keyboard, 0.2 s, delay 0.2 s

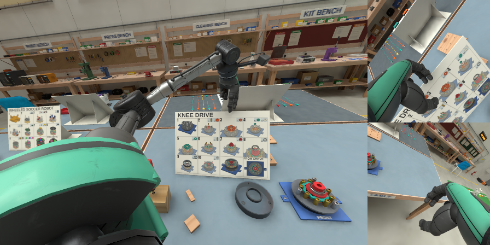R 554 226 -130, 10 99 14, 56 -17 81, 39, tips 15 20 125, 24 73 125, 6 74 126, -10 40 66, -21 39 60. L 177 237 511, -6 99 -16, -44 -17 -88, 40, tips 15 -19 124, 23 -75 125, 7 -75 125, -10 -40 66, -21 -39 60. Base. Head 55 26. Camera 1340, -4 50 87, 100 9 0

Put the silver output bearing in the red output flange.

L> a12 f4 w9 k1 q5
